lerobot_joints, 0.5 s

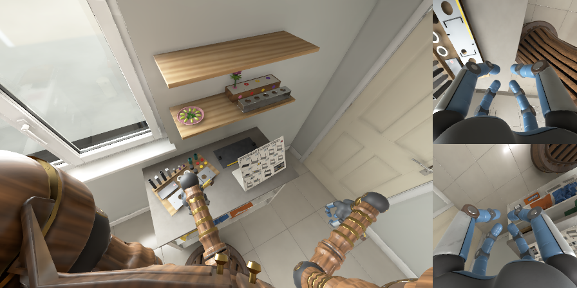R joints 61 5 -19 97 2 -102 -91, 445 -578 237, 0 0 -100, 64 77 0, 29, tips 0 -27 177, 22 0 176, 0 22 176, -22 0 176. L joints 71 -44 -45 125 -29 -91 54, 362 186 262, 0 0 -100, 0 -100 0, 39, tips 0 31 179, 28 0 178, 0 -28 178, -28 0 178. Torso joints 800. Base. Camera 107 12 1177, 60 13 -79, 21 -98 0
{"right_j1.pos": 60.6, "right_j2.pos": 5.3, "right_j3.pos": -19.4, "right_j4.pos": 97.1, "right_j5.pos": 1.9, "right_j6.pos": -101.8, "right_j7.pos": -91.1, "right_grip.pos": 15, "right_thumb_x.pos": 0.0, "right_thumb_y.pos": -27.3, "right_thumb_z.pos": 177.1, "right_index_x.pos": 22.1, "right_index_y.pos": 0.0, "right_index_z.pos": 176.0, "right_middle_x.pos": 0.0, "right_middle_y.pos": 21.8, "right_middle_z.pos": 175.9, "right_ring_x.pos": -21.9, "right_ring_y.pos": 0.0, "right_ring_z.pos": 175.9, "left_j1.pos": 71.1, "left_j2.pos": -43.7, "left_j3.pos": -44.5, "left_j4.pos": 125.5, "left_j5.pos": -29.0, "left_j6.pos": -91.1, "left_j7.pos": 53.8, "left_grip.pos": 20, "left_thumb_x.pos": 0.0, "left_thumb_y.pos": 30.6, "left_thumb_z.pos": 178.5, "left_index_x.pos": 28.1, "left_index_y.pos": 0.0, "left_index_z.pos": 178.5, "left_middle_x.pos": 0.0, "left_middle_y.pos": -28.1, "left_middle_z.pos": 178.5, "left_ring_x.pos": -28.1, "left_ring_y.pos": 0.0, "left_ring_z.pos": 178.5, "t1.pos": 799.7, "forward.pos": 0.0, "left.pos": 0.0, "turn_left.pos": 0.0}

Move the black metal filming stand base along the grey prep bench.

{"right_j1.pos": 60.6, "right_j2.pos": 5.2, "right_j3.pos": -19.4, "right_j4.pos": 97.4, "right_j5.pos": 1.8, "right_j6.pos": -102.1, "right_j7.pos": -91.1, "right_grip.pos": 19, "right_thumb_x.pos": 0.0, "right_thumb_y.pos": -29.2, "right_thumb_z.pos": 179.1, "right_index_x.pos": 28.9, "right_index_y.pos": 0.0, "right_index_z.pos": 179.3, "right_middle_x.pos": 0.0, "right_middle_y.pos": 28.6, "right_middle_z.pos": 179.3, "right_ring_x.pos": -28.6, "right_ring_y.pos": 0.0, "right_ring_z.pos": 179.3, "left_j1.pos": 71.0, "left_j2.pos": -43.7, "left_j3.pos": -44.3, "left_j4.pos": 125.7, "left_j5.pos": -28.9, "left_j6.pos": -91.2, "left_j7.pos": 53.6, "left_grip.pos": 19, "left_thumb_x.pos": 0.0, "left_thumb_y.pos": 28.4, "left_thumb_z.pos": 178.5, "left_index_x.pos": 29.0, "left_index_y.pos": 0.0, "left_index_z.pos": 178.6, "left_middle_x.pos": 0.0, "left_middle_y.pos": -29.0, "left_middle_z.pos": 178.6, "left_ring_x.pos": -29.0, "left_ring_y.pos": 0.0, "left_ring_z.pos": 178.6, "t1.pos": 799.7, "forward.pos": 0.0, "left.pos": 0.0, "turn_left.pos": 0.0}
